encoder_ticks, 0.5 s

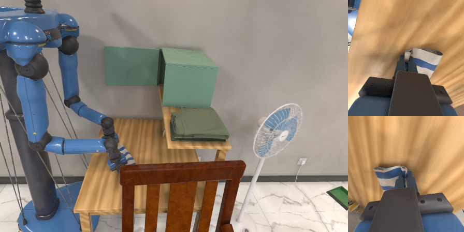R joints -5 -11 101 6 -75 68, 419 -163 23, 24 12 -96, -86 -43 -27, 11. L joints -37 -10 99 -5 -87 153, 334 48 15, 9 4 -99, 90 43 10, 11. Torso joints 726. Base. Camera 528 -1119 932, 14 87 -47, 99 -10 10
1989,1925,3192,2113,1195,2821,11,1623,1938,3176,1988,1061,3787,11,726,0,0,2048

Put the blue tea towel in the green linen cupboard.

1988,1925,3191,2113,1194,2821,6,1627,1939,3172,1980,1071,3785,5,726,0,0,2048
